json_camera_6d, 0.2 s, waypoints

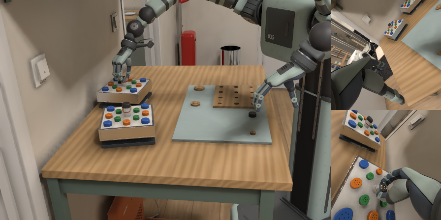R -165 -130 1455, 6 91 40, -67 34 -66, 23, tips 12 22 104, 20 58 105, 5 58 105, -8 34 53. L 285 -13 934, 5 91 40, 100 -3 -6, 81, tips 13 10 103, 18 -89 104, 3 -89 105, -11 -90 102. Base. Camera 563, -5 -91 -40
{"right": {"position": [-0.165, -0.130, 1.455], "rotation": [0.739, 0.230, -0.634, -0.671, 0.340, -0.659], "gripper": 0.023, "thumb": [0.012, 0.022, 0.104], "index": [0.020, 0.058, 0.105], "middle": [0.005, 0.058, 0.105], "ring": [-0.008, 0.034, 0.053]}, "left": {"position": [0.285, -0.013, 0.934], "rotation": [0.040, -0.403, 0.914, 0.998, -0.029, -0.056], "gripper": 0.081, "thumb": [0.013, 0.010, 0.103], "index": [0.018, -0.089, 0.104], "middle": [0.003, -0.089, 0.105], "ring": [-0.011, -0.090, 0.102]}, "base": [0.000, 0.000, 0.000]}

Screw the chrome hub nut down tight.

{"right": {"position": [-0.165, -0.131, 1.454], "rotation": [0.354, 0.362, -0.862, -0.933, 0.196, -0.300], "gripper": 0.008, "thumb": [0.014, 0.033, 0.101], "index": [0.019, 0.053, 0.104], "middle": [0.005, 0.052, 0.103], "ring": [-0.008, 0.034, 0.052]}, "left": {"position": [0.284, -0.013, 0.933], "rotation": [0.040, -0.405, 0.914, 0.998, -0.029, -0.056], "gripper": 0.081, "thumb": [0.013, 0.010, 0.103], "index": [0.018, -0.089, 0.104], "middle": [0.003, -0.089, 0.105], "ring": [-0.011, -0.090, 0.102]}, "base": [0.000, 0.000, 0.000]}
